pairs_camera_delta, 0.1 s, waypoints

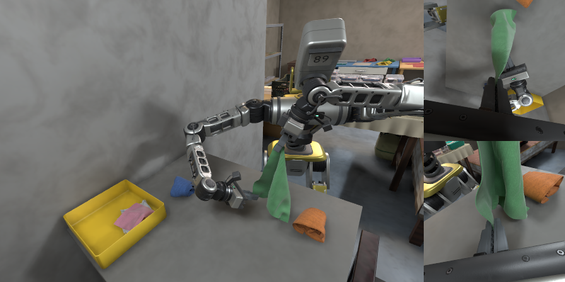R 162 211 786, 87 23 43, 31 42 -85, 2. L 221 21 687, -30 74 59, -45 44 -78, 2. Base. Camera 637, -8 -89 -45

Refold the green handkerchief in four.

R: position x=-23 y=-21 z=+4 rotation rx=-1.8 ry=+1.3 rz=+9.3 grip=+2 | L: position x=+6 y=-1 z=+1 rotation rx=+1.7 ry=-0.7 rz=+2.8 grip=+2 | base forward=+0 left=+0 turn_left=+0.0
